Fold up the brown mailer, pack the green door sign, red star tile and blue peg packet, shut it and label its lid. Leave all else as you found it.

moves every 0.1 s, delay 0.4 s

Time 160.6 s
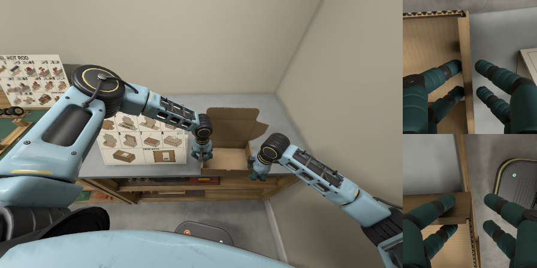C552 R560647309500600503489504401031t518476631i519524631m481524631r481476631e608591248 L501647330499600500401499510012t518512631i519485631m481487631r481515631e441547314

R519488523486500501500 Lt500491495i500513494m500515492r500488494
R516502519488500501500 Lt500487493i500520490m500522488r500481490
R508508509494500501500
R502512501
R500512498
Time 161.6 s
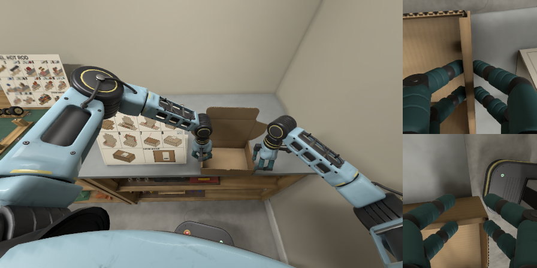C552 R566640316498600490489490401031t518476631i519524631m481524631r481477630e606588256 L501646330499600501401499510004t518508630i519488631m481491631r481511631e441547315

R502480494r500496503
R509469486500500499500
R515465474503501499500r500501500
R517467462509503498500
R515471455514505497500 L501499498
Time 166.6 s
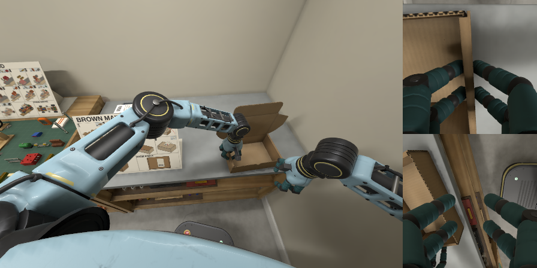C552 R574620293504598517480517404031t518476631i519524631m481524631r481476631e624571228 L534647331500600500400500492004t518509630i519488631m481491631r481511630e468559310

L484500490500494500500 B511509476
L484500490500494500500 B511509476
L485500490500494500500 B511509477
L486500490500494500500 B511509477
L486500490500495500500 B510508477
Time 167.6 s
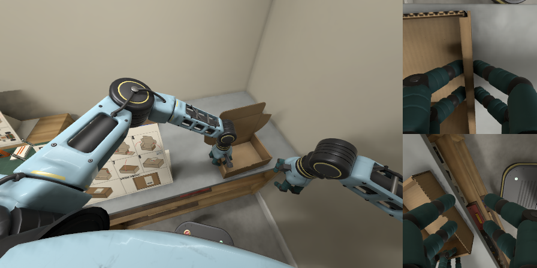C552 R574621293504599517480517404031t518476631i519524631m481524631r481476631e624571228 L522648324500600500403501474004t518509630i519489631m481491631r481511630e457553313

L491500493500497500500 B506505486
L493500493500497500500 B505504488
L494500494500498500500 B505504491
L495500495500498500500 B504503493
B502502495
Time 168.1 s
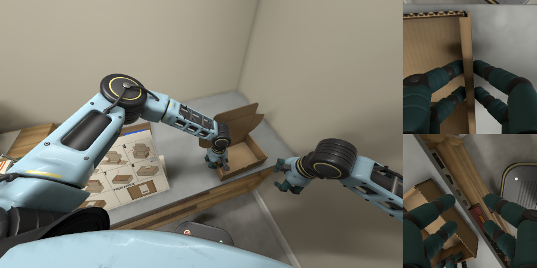C552 R574621293504599517480517404031t518476631i519524631m481524631r481476631e624571228 L517648320500600500405500468004t518509630i519488631m481491631r481511630e453551314

hold
hold
hold
L499500499
hold
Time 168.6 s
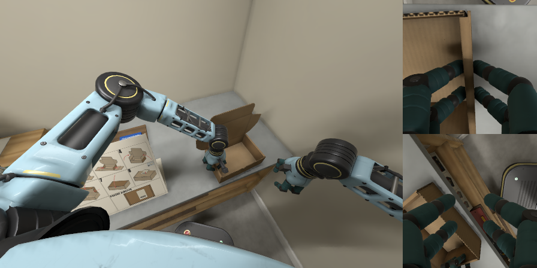C552 R574621292504599517480517404031t518476631i519524631m481524631r481476631e624571228 L515648318500600500407500464004t518509630i519489631m481491631r481511630e451550314

hold
Lt500490496r500482491
L499499499t500495498i500509496m500509496r500491496
Lt500501500i500499500m500499500r500501500
L499498499t500502500i500498500m500498500r500502500
Lt500504500i500496500m500496500r500504500
L499497500t500512500i500489500m500487500r500512500
L499497500t500524500i500477500m500475499r500523500
L499492499t500531500i500469500m500468499r500531500
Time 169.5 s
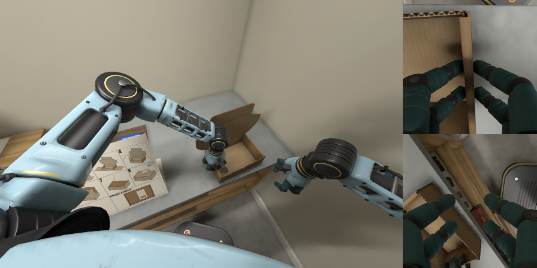C552 R574621293504599517480517404031t518476631i519524631m481524631r481476631e624571228 L515648318500600500407500464007t518510631i519487631m481489631r481513631e451550314

L499487499i500477500m500476499r500523500
L499483499
L496480499
L485470494m500498500
L470461489e466470497
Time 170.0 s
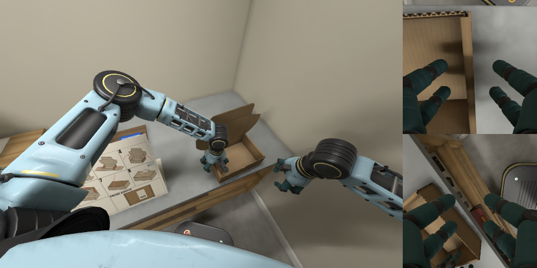C552 R574621293504599517480517404031t518476631i519524631m481524631r481476631e624571228 L515646318500600500407500464060t518538631i519462632m481463631r481538631e451550314

L451464482e451469494
L436475478e440474489
L427484480499498501500
L427489490499495501500e425498477
L439494517499488501500e433516477
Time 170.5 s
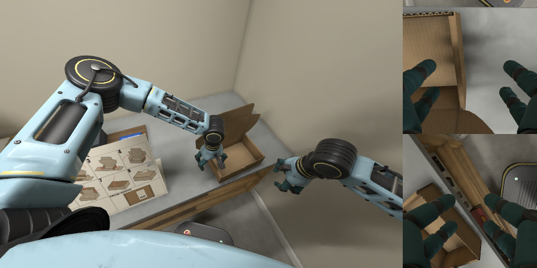C552 R574621293503599517480517404031t518476631i519524631m481524631r481476631e624571228 L508633316501600501407501464076t518546631i519454631m481454631r481546631e443542314

L452500544499482501500e452523482
L461504563499478501500e475519490
L465505570499477501500e490511496
L465505571500474501500e498508500
L462505568501470501500e501508502
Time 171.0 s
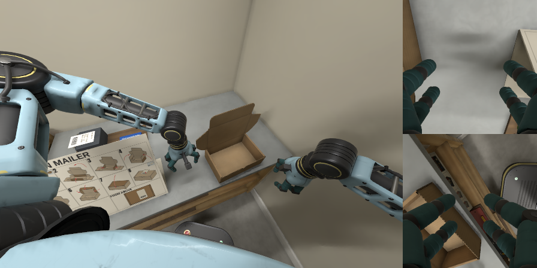C552 R574621293503598517480517404031t518476631i519524631m481524631r481476631e624571228 L480627315501600501410502456076t518546631i519454631m481454631r481546631e414537307

L454506555501462501500e495508498
L446507539501454501500e486511492
L441507526501448501500e478514486
L438507517501445501500e477512484
L434507509501448501500e475508480
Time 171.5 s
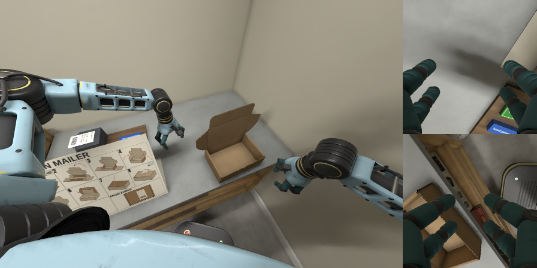C552 R574621293504598517480517404031t518476631i519524631m481524631r481476631e624571228 L464629345501600499435500424076t518546631i519454631m481454631r481546631e407543304

L430506501501453501500e473506476
L428502490501465501500e466508465
L427501480500476501500e465510459
L430506475500485501500
L438511475500490501500
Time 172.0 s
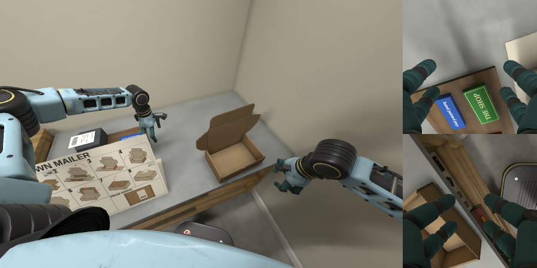C552 R574621293504599517480517404031t518476631i519524631m481524631r481476631e624571228 L437633355501600500508500400076t518546631i519454631m481454631r481546631e398548298

L460510483500494501500
L481506491
hold
hold
L501499499500500500500
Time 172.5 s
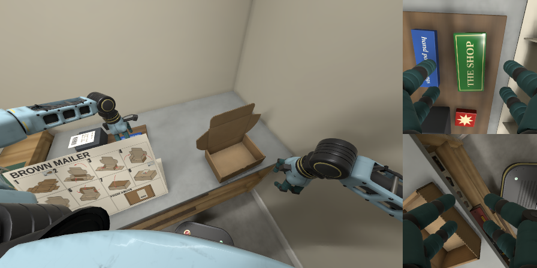C552 R574621293504598517480517404031t518476631i519524631m481524631r481476631e625571228 L407635347500600500540500408076t518546631i519454631m481454631r481546631e384552281

hold
L500501499
L501513499
L502527499
L502537499
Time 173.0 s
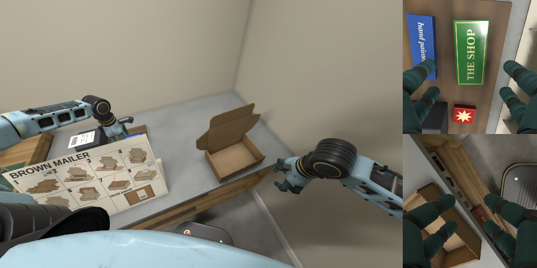C552 R574621293504599517480517404031t518476631i519524631m481524631r481476631e624571228 L404636346500600500541500409076t518546631i519454631m481454631r481546631e382552278

L501539499
L500533499
L500526499
L500519499
L500514498
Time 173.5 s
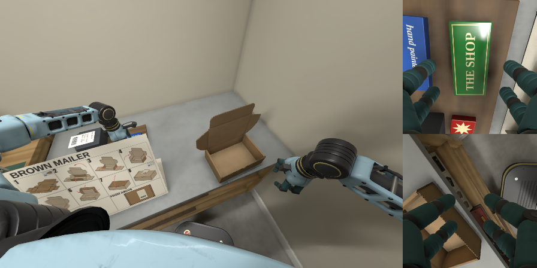C552 R574621293504599517480517404031t518476631i519524631m481524631r481476631e624572228 L405646346500600500541500409076t518546631i519454631m481454631r481546631e384554281

L500508499
hold
hold
hold
hold
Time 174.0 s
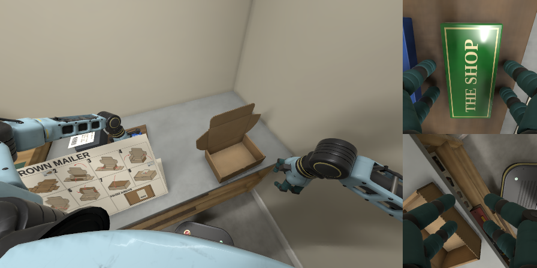C552 R574621293504599517480517404031t518476631i519524631m481524631r481476631e624571228 L405657346500600500541500409076t518546631i519454631m481454631r481546631e387557286

hold
L501499499
hold
hold
L501499499
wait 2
Lt500488500i500511500m500513500r500488500
Lt500487500
Lt500488500i500511500m500512500r500488500
Lt500501500i500505500m500505500r500495500
Lt500498500
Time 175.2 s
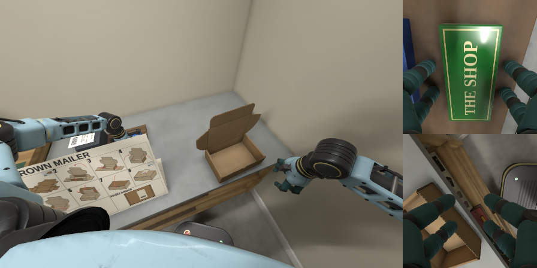C552 R574621293504599517480517404031t518476631i519524631m481524631r481476631e624571228 L405657346500600500541500409075t518545631i519454631m481454631r481546631e388558286

Lt500493499i500510499m500511499r500491499
Lt500487498i500516497m500517497r500484497
Li500517497m500518497r500482497
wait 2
L500487499
L500474499
L500458499
L503449500
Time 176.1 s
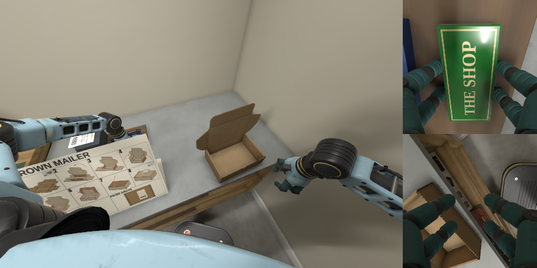C552 R574621293504599517480517404031t518476631i519524631m481524631r481476631e624571228 L405657346500600500541500409055t518535631i519464631m481464631r481535631e388557286

L516448505
L532454512
L551470520
L564486523499501500500
L572495520e533495543
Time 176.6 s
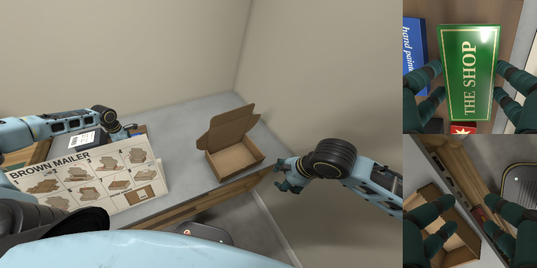C552 R574621293504599517480517404031t518476631i519524631m481524631r481476631e625571228 L405645346500600501541501409055t518535631i519464631m481464631r481535631e384555281

L575496513e536496539
L576494500e533493532
L576492488
L572490477
L567491467
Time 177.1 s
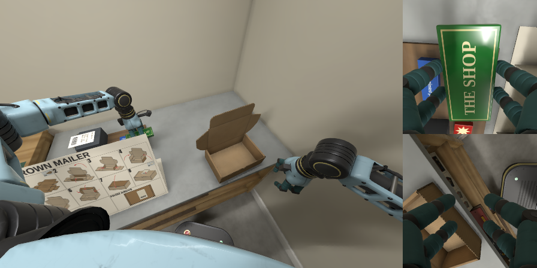C552 R574621293504599517480517404031t518476631i519524631m481524631r481476631e624572228 L427633354500600500540500408055t518535631i519464631m481464631r481535631e391552291

L555492453
L543494440e505494503
L533494431e501493500
L530495427
L531495428
